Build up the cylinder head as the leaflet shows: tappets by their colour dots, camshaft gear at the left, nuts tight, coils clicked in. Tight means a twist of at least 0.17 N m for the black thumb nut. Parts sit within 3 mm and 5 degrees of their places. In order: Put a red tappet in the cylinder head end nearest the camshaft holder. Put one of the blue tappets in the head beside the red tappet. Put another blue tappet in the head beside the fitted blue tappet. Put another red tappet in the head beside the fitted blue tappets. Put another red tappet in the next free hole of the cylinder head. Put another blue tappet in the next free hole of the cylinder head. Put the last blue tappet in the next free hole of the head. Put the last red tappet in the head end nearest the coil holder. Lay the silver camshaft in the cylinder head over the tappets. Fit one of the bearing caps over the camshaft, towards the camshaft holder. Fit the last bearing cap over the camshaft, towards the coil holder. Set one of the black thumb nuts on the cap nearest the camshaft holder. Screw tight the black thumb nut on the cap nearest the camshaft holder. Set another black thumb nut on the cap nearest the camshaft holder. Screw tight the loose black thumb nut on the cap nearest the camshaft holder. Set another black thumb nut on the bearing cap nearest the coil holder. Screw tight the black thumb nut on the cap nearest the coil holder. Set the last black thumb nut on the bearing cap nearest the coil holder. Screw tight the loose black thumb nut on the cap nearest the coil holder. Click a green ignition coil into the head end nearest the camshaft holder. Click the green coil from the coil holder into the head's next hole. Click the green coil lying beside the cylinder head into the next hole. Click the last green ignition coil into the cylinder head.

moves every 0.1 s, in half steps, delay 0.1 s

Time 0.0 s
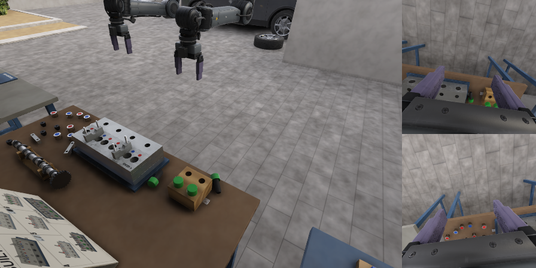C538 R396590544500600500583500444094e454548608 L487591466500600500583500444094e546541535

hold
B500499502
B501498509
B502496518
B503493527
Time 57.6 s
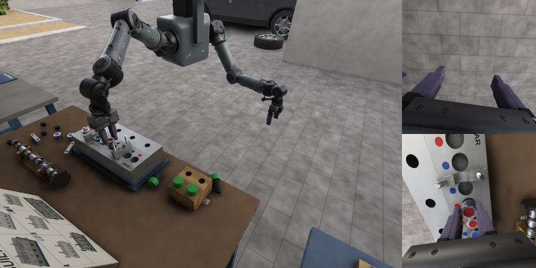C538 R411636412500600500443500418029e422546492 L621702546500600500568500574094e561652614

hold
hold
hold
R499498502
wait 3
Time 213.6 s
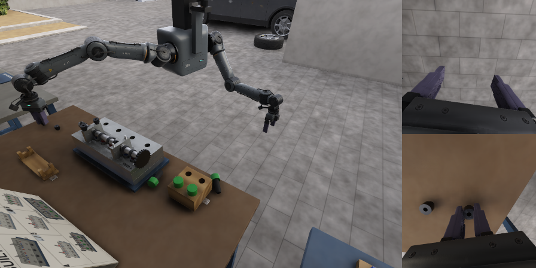C538 R297661478500600500400500508021e371579523 L619718547500600500568500574094e559668616

R591478451
R595488449e554440476
R595500449
R592508450
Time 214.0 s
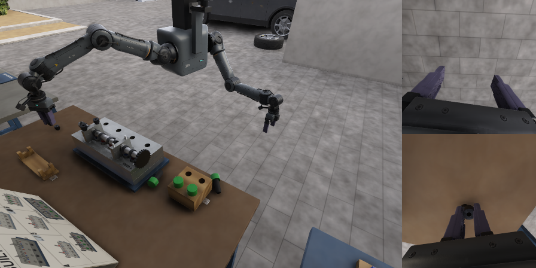C538 R316656468500600500400500508021e382564517 L619718547500600500568500574094e559668616

R587512453
R581514457
R562510465
R544508476
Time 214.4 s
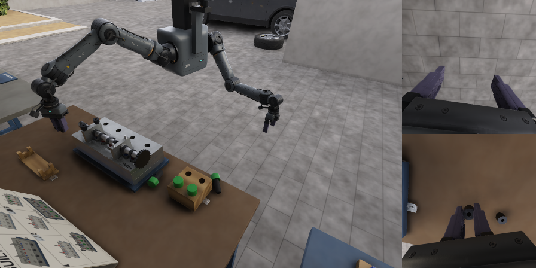C538 R335658457500600500400500508021e392558511 L619718547500600500568500574094e559668616

R521502489
R505500496
hold
hold
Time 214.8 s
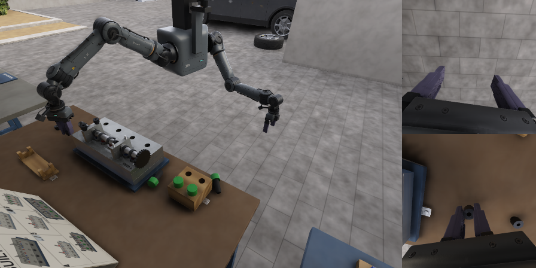C538 R341659454500600500400500508021e395557510 L619718547500600500568500574094e559668616

hold
R500490500e500490500 L500490500e500490500
R500474500e500474500 L500476500e500474500
R500460500e502460501 L500460500e500462500
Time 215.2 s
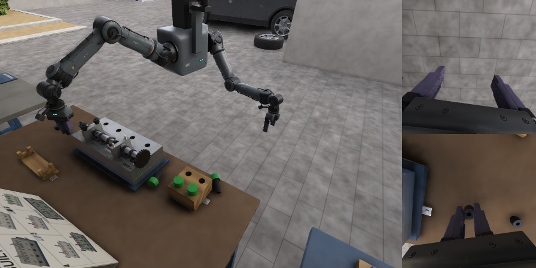C538 R341658454500600500400500508021e395556510 L619717547500600500568500574094e559667616

R500452500e502454501 L500452500e500458500
R500448500e502452501 L500448500e500456500
R500452500e502454501 L500452500e501456498
R500458500e500458500 L500458500e500458500
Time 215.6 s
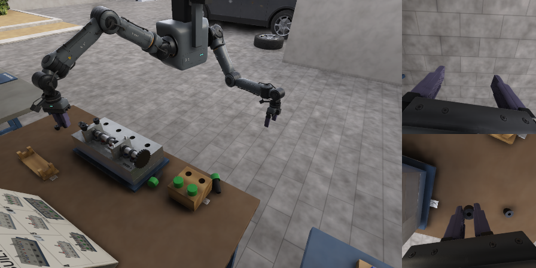C538 R341647454500600500400500508021e395547510 L619706547500600500568500574094e559658616

R500462500e500460500 L500464500e500460500
R500470500e497464498 L500472500e500460500
R500486500e497480498 L500486500e500474500
hold
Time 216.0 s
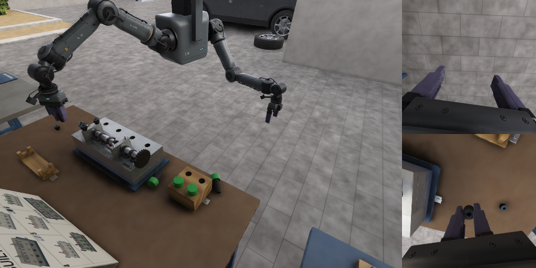C538 R341639454500600500400500508021e395538510 L619698547500600500568500574094e559649616

R499500502
hold
hold
R519488489
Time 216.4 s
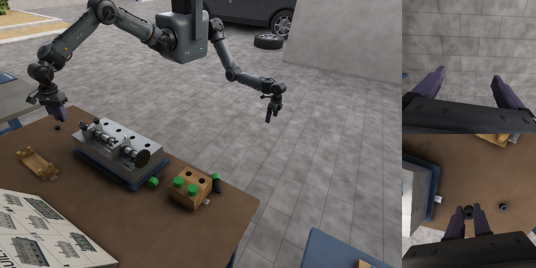C538 R341639454500600500400500508021e395537510 L619699547500600500568500574094e559648616

R541478479
R561466466 L501498498
R575458459
R581454457
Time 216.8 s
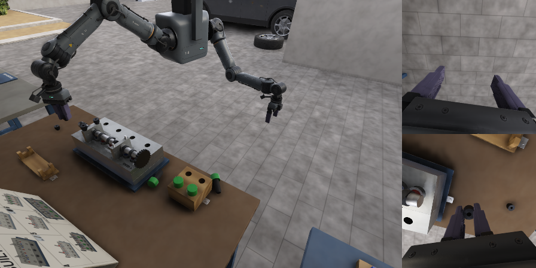C538 R351634449500600500400500508021e399533509 L619698547500600500568500574094e559648616

R584454456
R587458456
R587462453
R588466452
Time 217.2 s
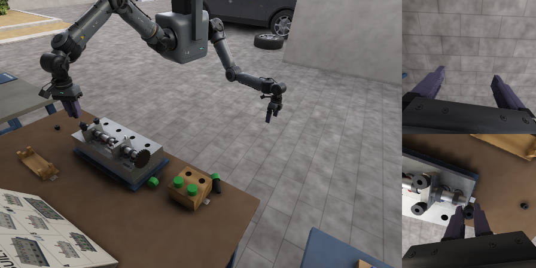C538 R370624439500600500400500508021e409527509 L619698547500600500568500574094e559648616

R589470453
R592480452
R592488452
R592498450
